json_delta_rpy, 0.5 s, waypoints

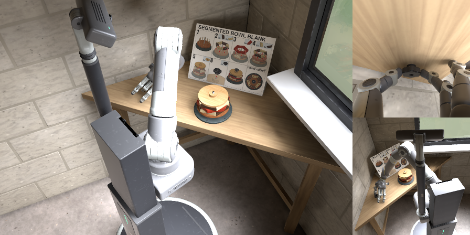R 330 532 34, -29 54 -79, -90 -43 3, 42, tips 0 -34 175, 30 99 174, 0 32 177, -30 96 176. Base. Camera -348 -732 1355, 37 55 -75, 79 -61 -6

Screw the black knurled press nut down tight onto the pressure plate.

{"arm": {"position": {"x": -1.0, "y": 1.0, "z": -8.4}, "rotation": {"roll": 0.1, "pitch": 0.0, "yaw": 0.0}, "grip": 0.20, "thumb": {"thumb_x": 0.0, "thumb_y": 0.9, "thumb_z": 0.0}, "index": {"index_x": 0.0, "index_y": 13.6, "index_z": -8.4}, "middle": {"middle_x": 0.0, "middle_y": -1.9, "middle_z": -0.2}, "ring": {"ring_x": 0.0, "ring_y": 13.8, "ring_z": -9.1}}}
